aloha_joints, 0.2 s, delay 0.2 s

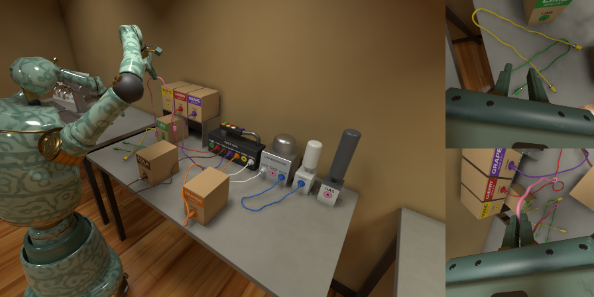R joints 152 33 -97 84 141 -105 134, 563 -155 481, 53 14 -83, -60 -62 -50, 5. L joints 135 47 -111 121 107 -72 72, 529 154 218, 45 -21 -87, -41 -91 0, 28. Torso joints 221. Base. Camera -90 -1051 732, 69 51 -51, 61 -79 4
[2.361, 0.823, -1.946, 2.119, 1.863, -1.265, 1.254, 0.25, 2.653, 0.579, -1.695, 1.458, 2.467, -1.832, 2.338, 0.04, 0.221, 0.000, 0.000, 0.000]

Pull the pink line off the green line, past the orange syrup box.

[2.362, 0.819, -1.946, 2.119, 1.863, -1.266, 1.258, 0.25, 2.653, 0.583, -1.694, 1.461, 2.467, -1.832, 2.337, 0.00, 0.221, 0.001, -0.036, 0.000]
